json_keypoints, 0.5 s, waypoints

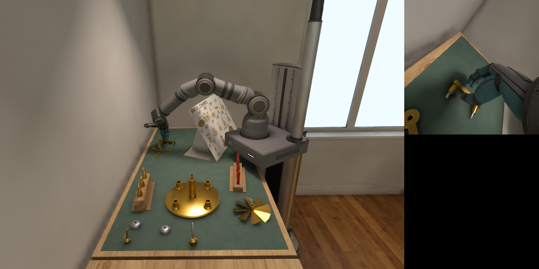R 389 -402 833, -3 -3 -100, -65 -76 4, 22, tips 13 23 104, 20 57 105, 5 57 105. Base. Camera 831 808 1414, -46 -79 -40, -86 50 -1
{"arm": {"points": [392.4, -397.8, 953.0, 402.5, -385.9, 832.2, 375.1, -417.8, 834.1], "thumb": [13.1, 22.6, 103.9], "index": [19.7, 57.4, 105.0], "middle": [5.4, 57.2, 105.0]}, "base": [0.0, 0.0, 0.000]}

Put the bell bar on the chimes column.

{"arm": {"points": [394.0, -396.8, 942.3, 402.2, -387.8, 821.4, 376.5, -417.1, 823.7], "thumb": [13.1, 23.0, 104.6], "index": [19.6, 56.1, 105.8], "middle": [5.4, 55.1, 104.7]}, "base": [0.2, 0.0, 0.000]}
